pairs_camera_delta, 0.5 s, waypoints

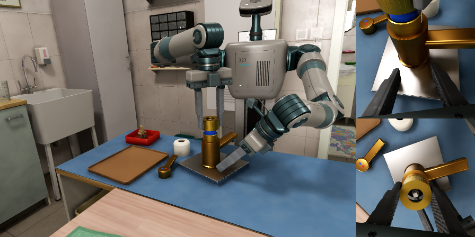R 100 14 756, 6 95 30, 97 -14 22, 52. L 150 140 765, -52 61 59, 56 -28 78, 57. Base. Camera 400, -6 -95 -30

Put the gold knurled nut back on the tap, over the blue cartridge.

R: position x=+1 y=+25 z=+7 rotation rx=+0.0 ry=+0.6 rz=+0.1 grip=-10 | L: position x=+0 y=+16 z=+5 rotation rx=-0.4 ry=+1.1 rz=-0.8 grip=+1 | base forward=+1 left=+0 turn_left=+0.0
